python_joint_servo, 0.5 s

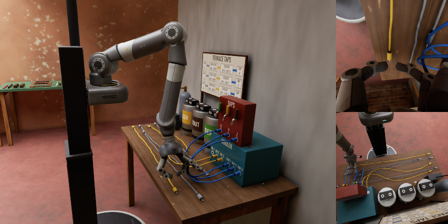R joints 35 63 -12 125 -2 -23 -20, 311 -335 73, 7 -25 -97, 99 -10 10, 18, tips 0 -22 158, 30 125 156, 0 20 160, -30 125 156. Torso joints 959. Base. Camera -150 -1258 696, 40 87 -28, 91 -41 2
arm.servo_j([0.619, 1.093, -0.217, 2.188, -0.034, -0.409, -0.345])
arm.gripper.move(0.018)
arm.move_thumb(0.000, -0.022, 0.158)
arm.move_index(0.030, 0.125, 0.156)
arm.move_middle(0.000, 0.020, 0.160)
arm.move_ring(-0.030, 0.125, 0.156)
torso.move(0.959)
base.move(0.000, 0.000, 0.000)

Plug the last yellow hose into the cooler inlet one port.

arm.servo_j([0.610, 1.181, -0.213, 2.123, -0.016, -0.411, -0.338])
arm.gripper.move(0.019)
arm.move_thumb(0.000, -0.022, 0.157)
arm.move_index(0.030, 0.124, 0.157)
arm.move_middle(0.000, 0.019, 0.160)
